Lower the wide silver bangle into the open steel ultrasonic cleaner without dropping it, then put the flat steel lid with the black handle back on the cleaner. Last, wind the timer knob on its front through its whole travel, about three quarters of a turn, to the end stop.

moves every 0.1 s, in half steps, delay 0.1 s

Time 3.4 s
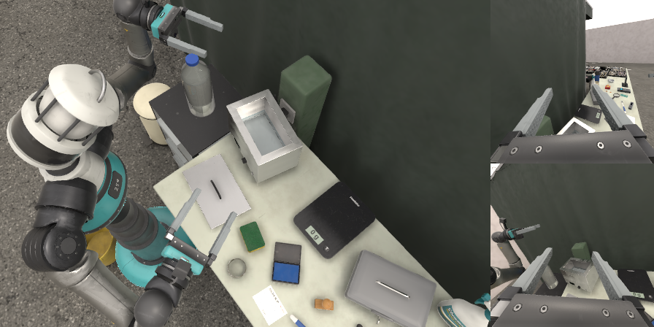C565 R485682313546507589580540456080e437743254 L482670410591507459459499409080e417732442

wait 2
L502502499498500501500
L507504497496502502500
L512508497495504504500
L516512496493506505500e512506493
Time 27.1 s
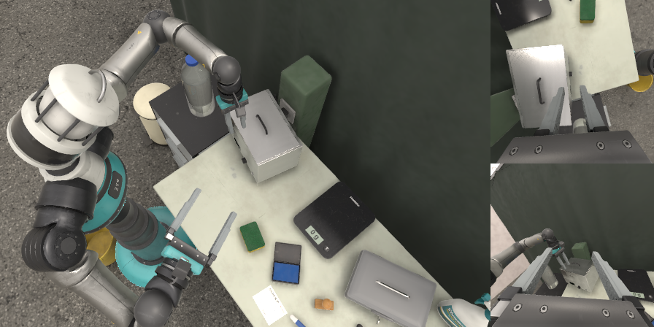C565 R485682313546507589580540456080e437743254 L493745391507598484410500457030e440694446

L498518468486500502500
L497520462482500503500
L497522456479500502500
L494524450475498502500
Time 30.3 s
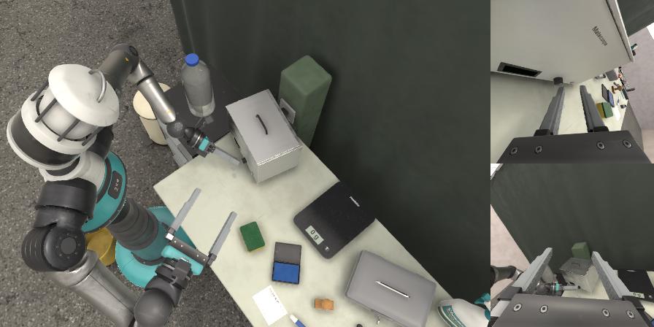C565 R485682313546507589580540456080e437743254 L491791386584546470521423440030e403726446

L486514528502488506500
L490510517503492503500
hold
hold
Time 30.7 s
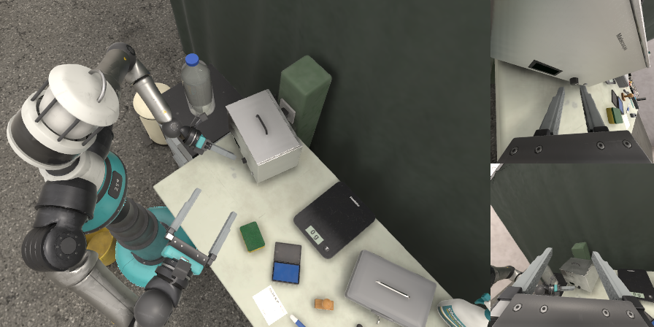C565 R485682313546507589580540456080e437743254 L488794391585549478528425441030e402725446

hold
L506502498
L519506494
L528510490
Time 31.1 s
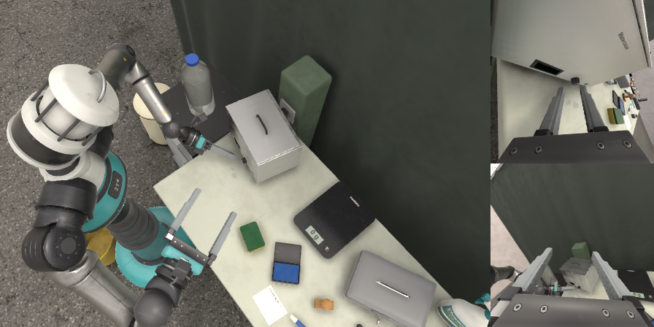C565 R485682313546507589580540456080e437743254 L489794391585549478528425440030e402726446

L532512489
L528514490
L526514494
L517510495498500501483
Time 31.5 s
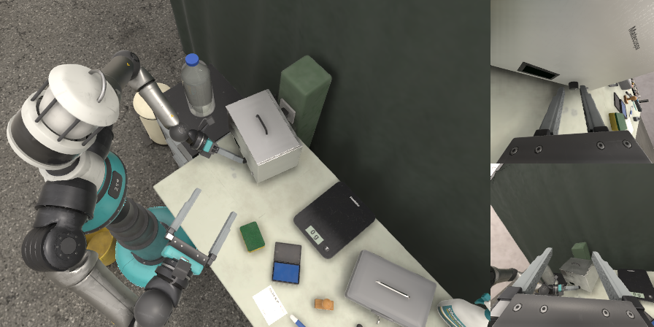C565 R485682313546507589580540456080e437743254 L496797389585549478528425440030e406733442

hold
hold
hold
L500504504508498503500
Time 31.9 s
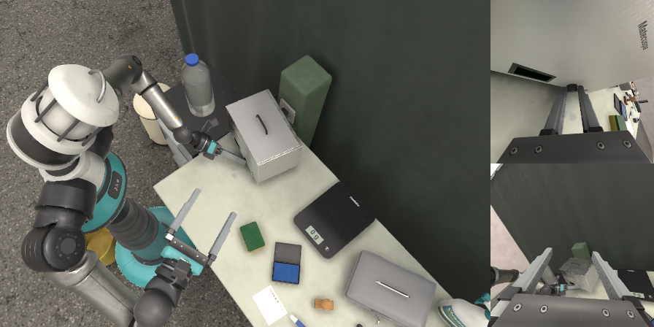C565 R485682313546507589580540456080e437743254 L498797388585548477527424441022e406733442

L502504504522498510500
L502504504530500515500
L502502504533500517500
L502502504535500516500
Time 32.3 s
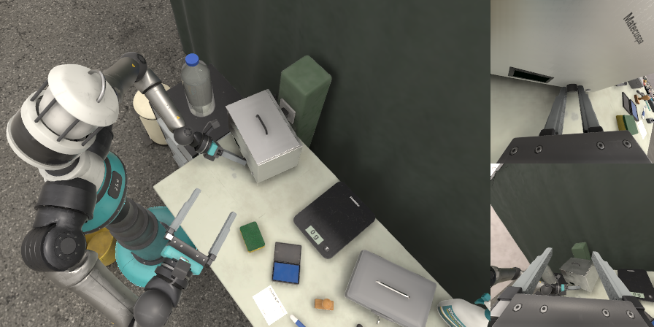C565 R485682313546507589580540456080e437743254 L497798388581558486533437430021e413731443

L501502502535500516490
L503502501536500518500
L503502501535500516500
L502500499535502516500
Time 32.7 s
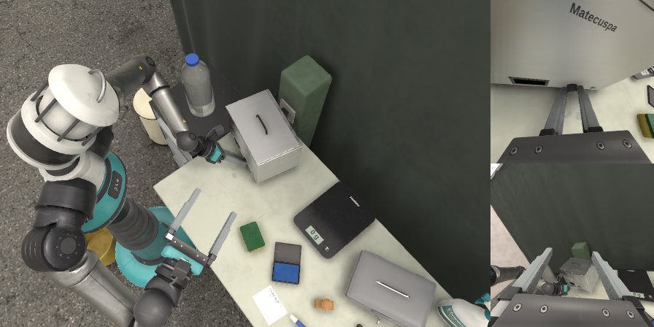C565 R485682313546507589580540456080e437743254 L497798388572569503540463416021e420735439

L502500499535502516500
L502500499532500515500
L502500499532500515500
L501500497535500516500
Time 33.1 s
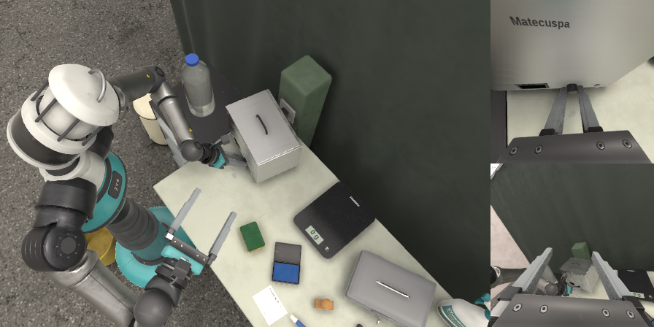C565 R485682313546507589580540456080e437743254 L497798389564574522542490410021e427741432

L501500497535502516500
L503500497533502517500
L503500497535502516500
L503500497535502516500
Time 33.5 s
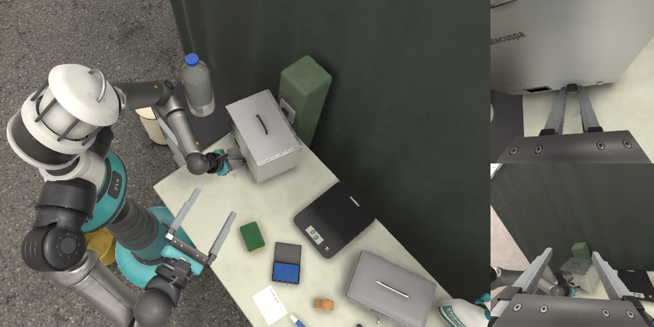C565 R485682313546507589580540456080e437743254 L497798389555572542541520411021e435746422

L502502495535502516500
L502502495535502516500
L502502495533502517500
L502502495534502518500
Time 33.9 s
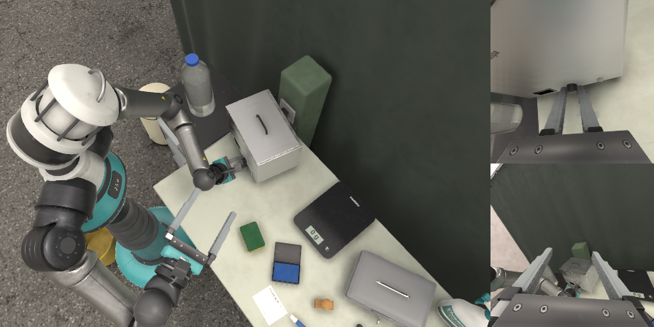C565 R485682313546507589580540456080e437743254 L497798390548565559538545419021e440748414

L502502495536502518500
L502504495536502518500
L500504496536502518500
L493506499531502517500
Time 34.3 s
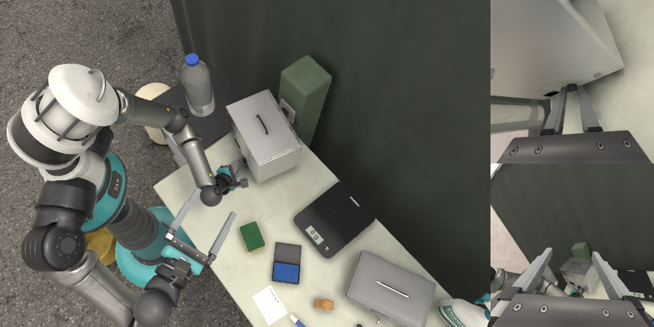C565 R485682313546507589580540456080e437743254 L498798389539550577530573438021e439756398

L493506499515502511500
hold
L493506499
hold
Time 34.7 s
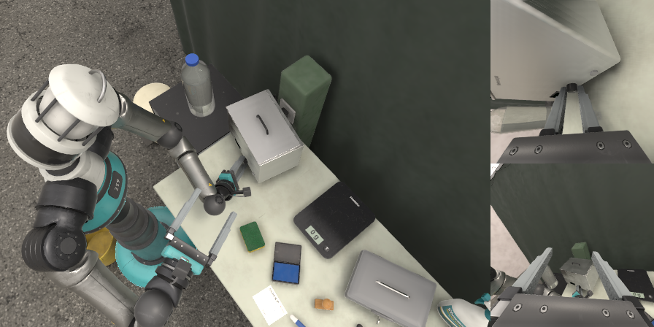C565 R485682313546507589580540456080e437743254 L498797390538543582525581446021e438757395

L500500500500500500500
hold
hold
hold
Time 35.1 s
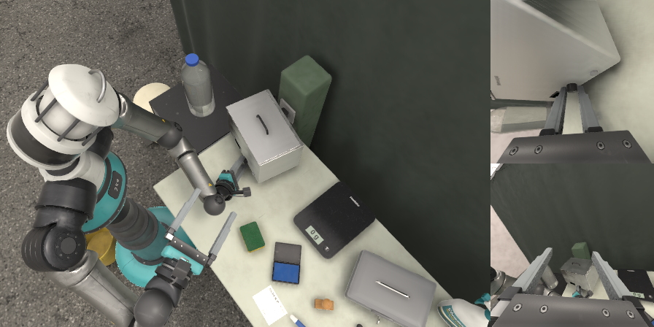C565 R485682313546507589580540456080e437743254 L498797390538543582525581447021e438757395

L500500500500500500510
L500500500500500500509
hold
hold
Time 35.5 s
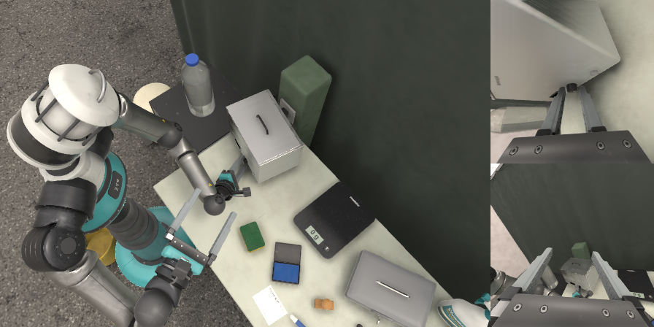C565 R485682313546507589580540456080e437743254 L498797389538543582525581447030e438757394

L498502501493500499500
L496504500475500491500
L496506500459500485500e465506541
L497504499453500481500
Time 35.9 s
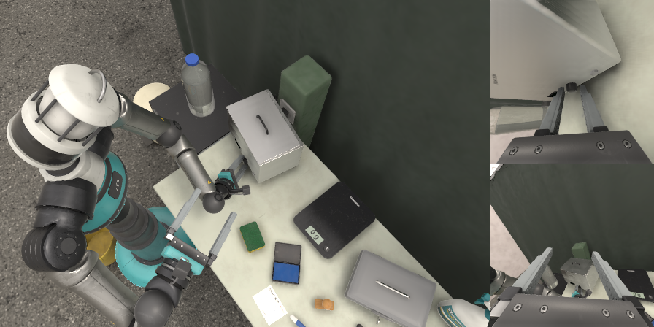C565 R485682313546507589580540456080e437743254 L497798389540551576529572436030e434758400

L500500500454500478500
L502500499454500478500
L502500499455500480500
L500500500455500480500
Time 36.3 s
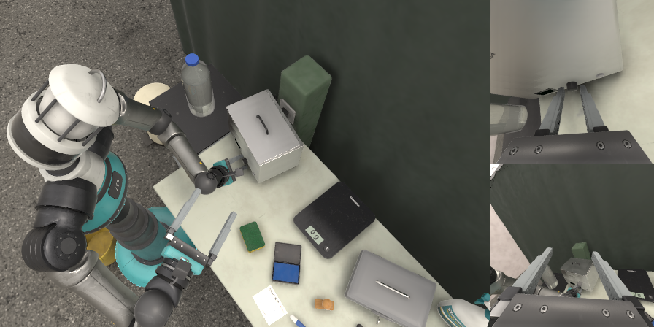C565 R485682313545507589580540456080e437743254 L497798389550568554537539416030e425757411

L500500500454500478500
L503500501454500478500
L503498501455500480500
L502498499455500480500
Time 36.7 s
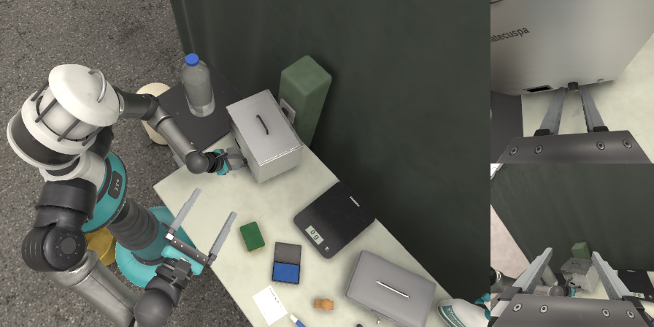C565 R485682313545507589580540456080e437743254 L497798389561574529541502409030e414752423

L502500499454500478500
L500500500454500478500
L500498500454500478500
L502498499454500478500e447480518
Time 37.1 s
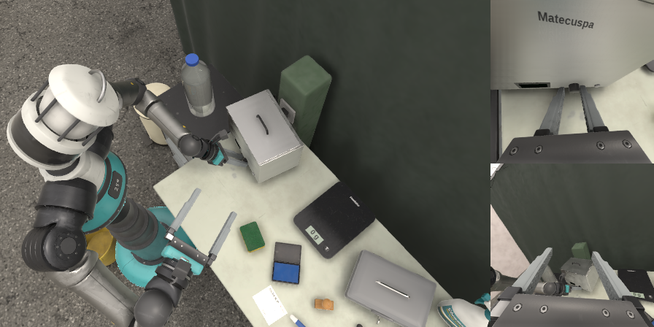C565 R485682313545507589580540456080e437743254 L497798389572569503539464415030e404745432

L502498499454500478500
L501498497454500478500
L499498498462500481484
L500500500478500490500
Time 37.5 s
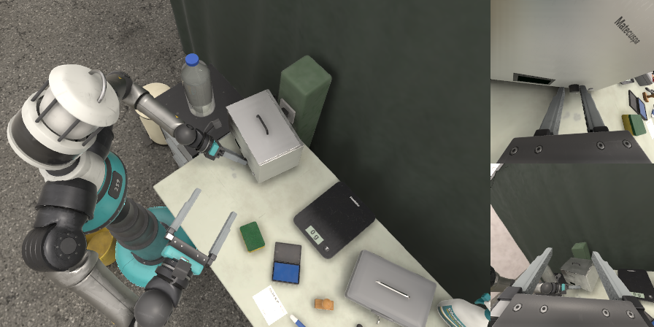C565 R485682313545507589580540456080e437743254 L498797389581556484532434432030e395743433

hold
hold
hold
hold
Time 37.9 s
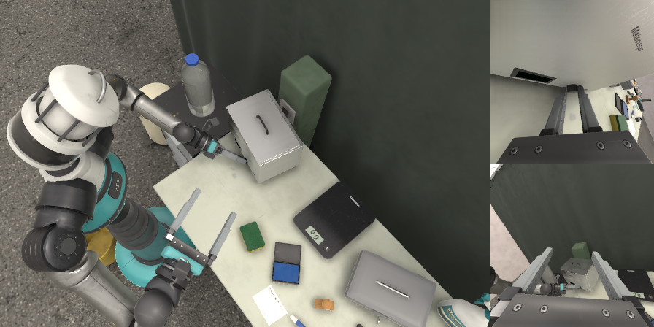C565 R485682313546507589580540456080e437743254 L498796388584550478528426439021e392744431

L500506504508500503490
L500506504527500513500
L500506504546500522500
L500506504553500523500
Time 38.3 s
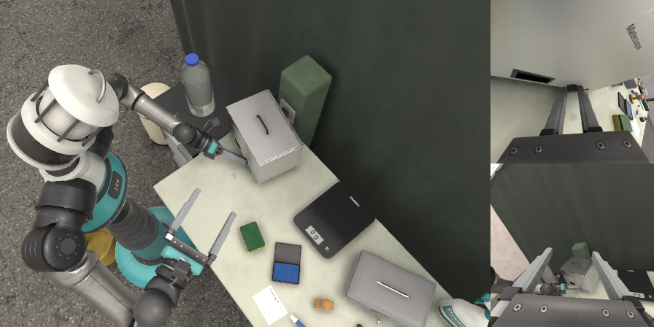C565 R485682313546507589580540456080e437743254 L498796388581557484532436430021e398743434

L500506504553500523500
L500506504551500524500
L500506506551500524500
L500506506554500525500e554538449
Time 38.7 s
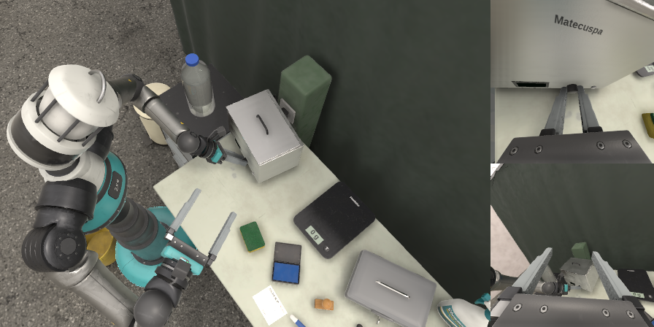C565 R485682313546507589580540456080e437743254 L498796388570571509540472413021e410748429

L500506506554500525500
L500506506552500526500
L500506506552502526500
L500506506552502526500
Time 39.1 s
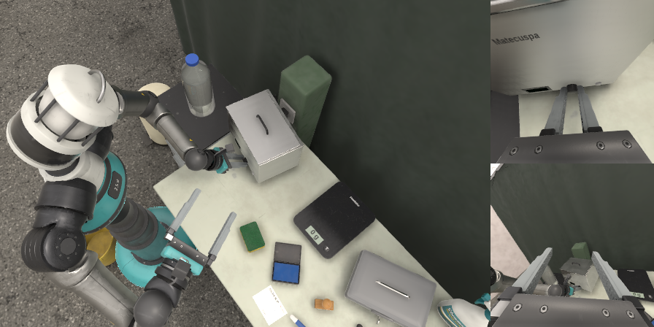C565 R485682313546507589580540456080e437743254 L498796389559573534541509409021e419754419

L500504506552500526500
L501504508552500526500
L499504509549500525500
L499504509549500525500
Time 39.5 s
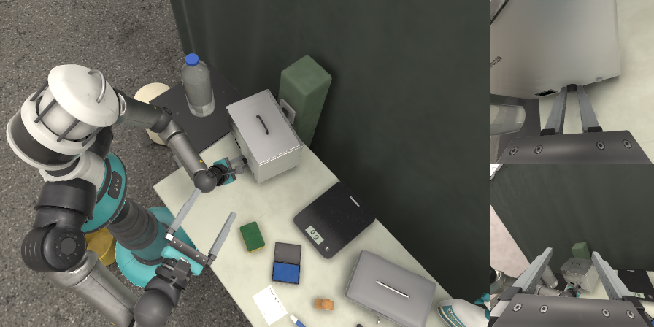C565 R485682313546507589580540456080e437743254 L498797389546562564535554423021e433757404

L499502509546500522500e524504449
L499502509528500514500e508506468
hold
hold
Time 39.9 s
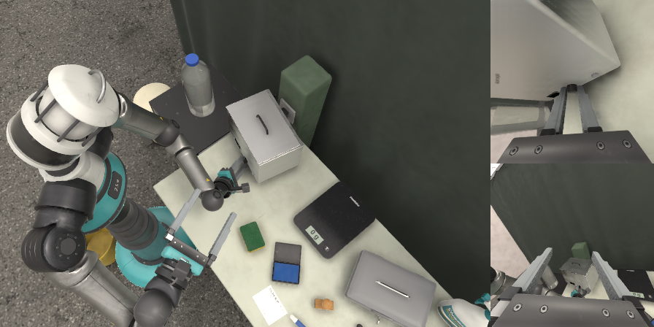C565 R485683313546507589580540456080e437743254 L498797389540548578528575439020e436758397

hold
L500500500500500500500
hold
hold
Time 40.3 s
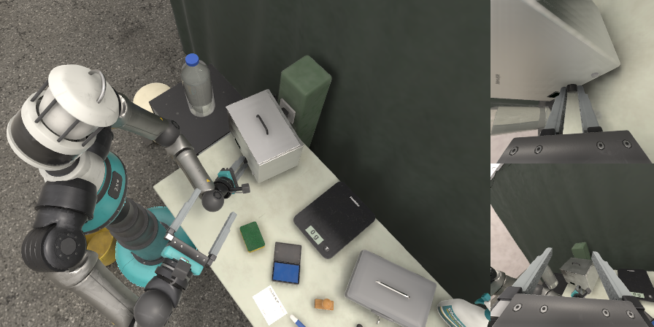C565 R485682313546507589580540456080e437743254 L498797389540548578528575439020e436758397

hold
hold
hold
hold
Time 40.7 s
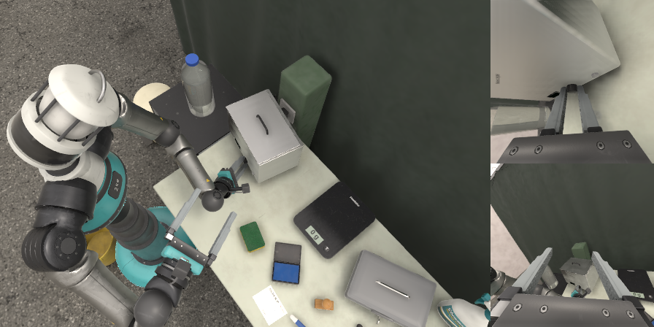C565 R485682313546507589580540456080e437743254 L498797389540549578528574439020e436758397

hold
L500500500500500500510
hold
hold
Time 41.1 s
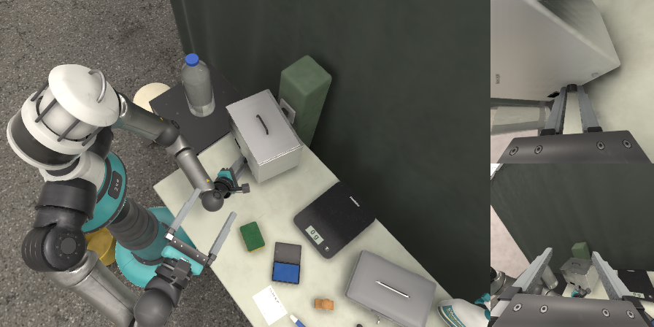C565 R485682313546507589580540456080e437743254 L498797389540549578528574439026e436758397

hold
L500498500500500500500
L499500503485500495500e480506510
L500502506467500488500e460510528
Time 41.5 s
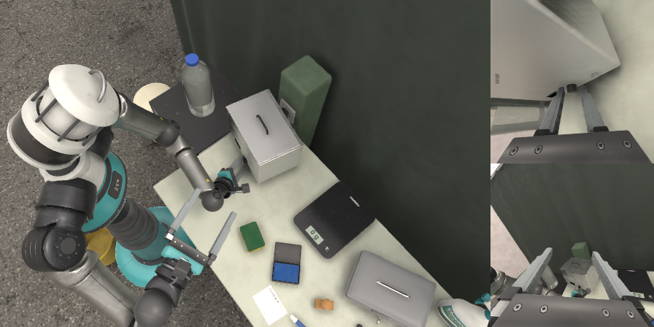C565 R485682313546507589580540456080e437743254 L498797389540549578528574439030e436758397

L500502506457500481500
L501502502455500480500
L500502500455500480500
L500502500454500478500
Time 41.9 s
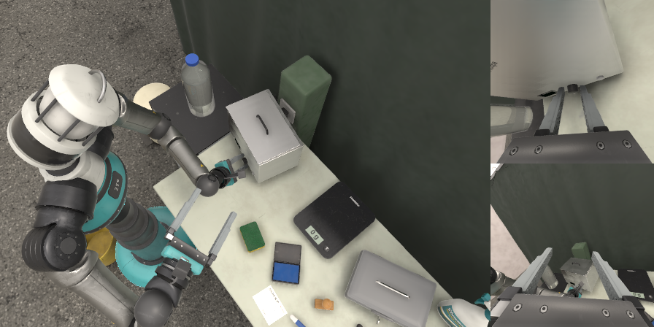C565 R485682313545507589580540456080e437743254 L498797390548566558536545418030e425759408

L500500500454498478500
L500500500455500480500
L501502497455500480500
L502502499454500478500
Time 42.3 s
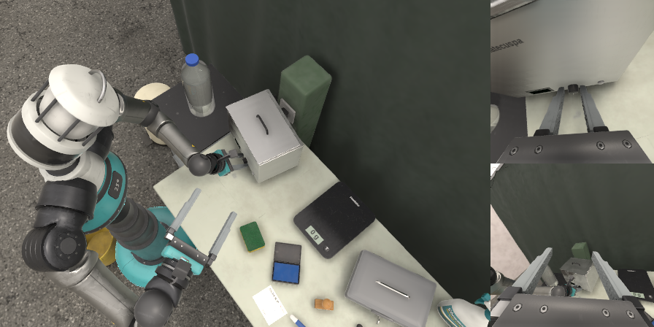C565 R485682313545507589580540456080e437743254 L498797389559574533541508409030e414755419

L500500500454500478500
L500500500454500478500e442474537
L499500498454500478500
L499500498454500478500
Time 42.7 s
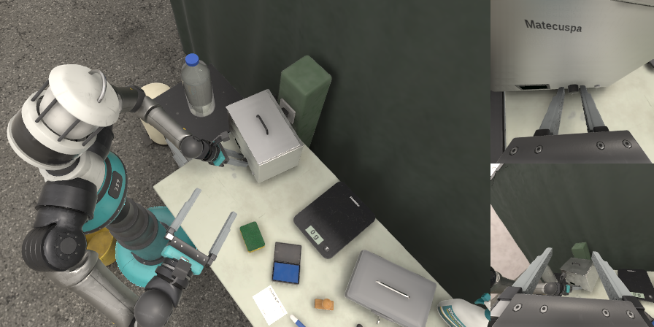C565 R485682313545507589580540456080e437743254 L498797389570571507540469413030e402749427

L502500499456500477500
L501500497457500479483
L499498498470502486500
hold
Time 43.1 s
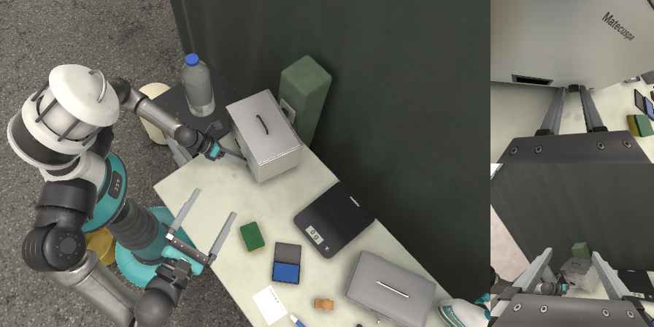C565 R485682313545507589580540456080e437743254 L498797388580558485532437429021e393746430

L497502503500500500500
hold
L497502503519498509500
L498502505540498518490
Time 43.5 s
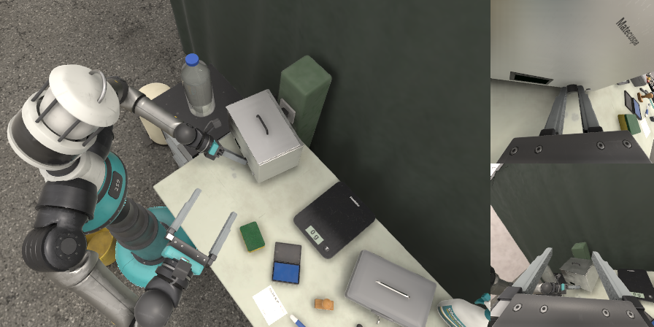C565 R485682313546507589580540456080e437743254 L498797388581557484532436430021e394746430

L500502504551500524500e550520485
L499502503554500525500
L499502503553500523500
L501502502553502523500
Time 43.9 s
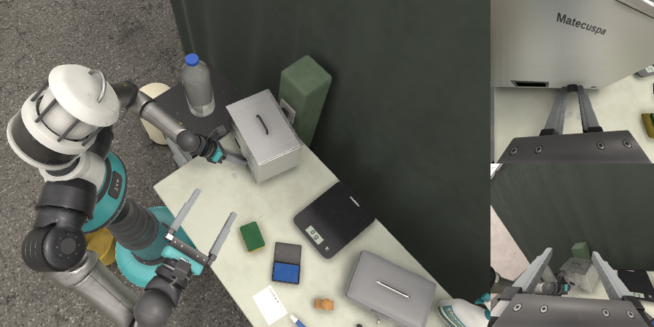C565 R485682313546507589580540456080e437743254 L498797389570571509540472413021e406751425

L501502502554502525500
L501502502554502525500
L501502502551500524500
L501502502551500524500
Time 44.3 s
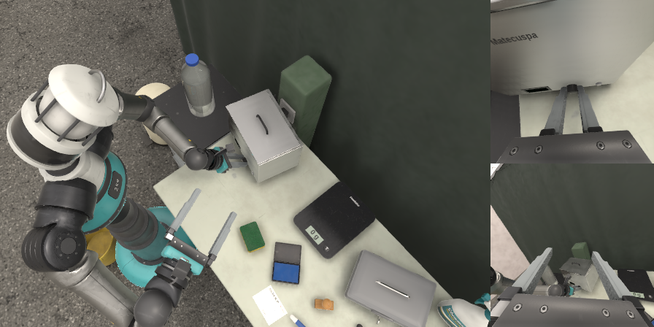C565 R485682313546507589580540456080e437743254 L498797389557573538541515410021e419757414

L501500502541500520500
L501500502525500513500
L502502504516502508500
L502500504516502508500
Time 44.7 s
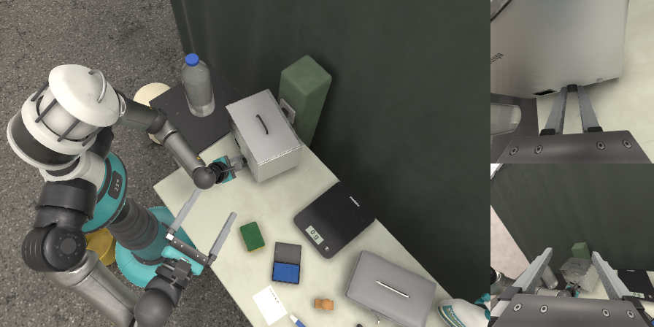C565 R485682313546507589580540456080e437743254 L497797389548567557538543418021e426758407

L502500504516500508500
L502500504516500508500
L502500504516500508500
L502500504516500508500
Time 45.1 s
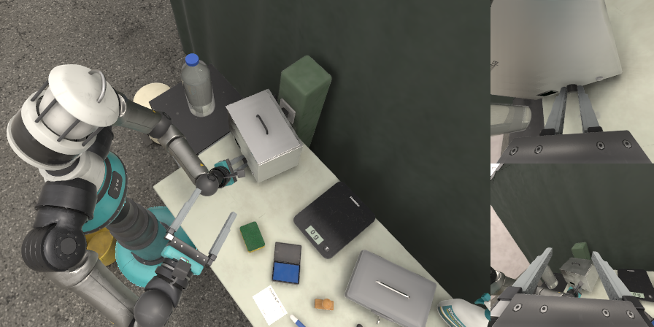C565 R485682313546507589580540456080e437743254 L497797389545562564535553423021e429758404

L502500504516500508500
L502500504516500508500
L502500504518502507500e507504480
L502500504518502507500
